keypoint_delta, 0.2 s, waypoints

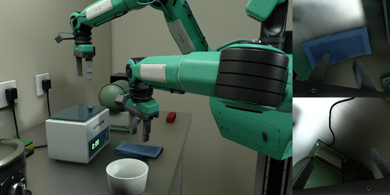R -249 147 1057, 0 100 0, -51 0 86, 110. L -18 292 776, -3 98 17, -68 -15 71, 46. Camera 351, 0 22 98, 100 -1 0

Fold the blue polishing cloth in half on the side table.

R500500500 L500511515492510461514497486
